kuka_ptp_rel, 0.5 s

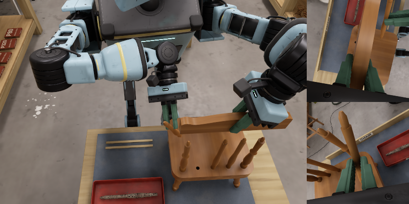R joints 138 12 -94 118 -124 96 -53, 508 9 319, 78 -1 -62, -24 -93 -29, 12. L joints 139 21 -74 56 110 -106 129, 602 135 443, -3 -34 -94, -100 9 0, 20. Torso joints 354. Base. Camera 872 -94 921, -60 8 -79, 15 99 -1

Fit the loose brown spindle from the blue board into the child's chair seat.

R: PTP_REL {A1 1.92, A2 -8.23, A3 -7.40, A4 -7.66, A5 -11.26, A6 -6.78, A7 -10.66}
R: GRIP(0.0)
L: PTP_REL {A1 0.00, A2 -0.04, A3 -0.01, A4 -0.07, A5 -0.01, A6 0.00, A7 -0.04}
L: GRIP(0.3)
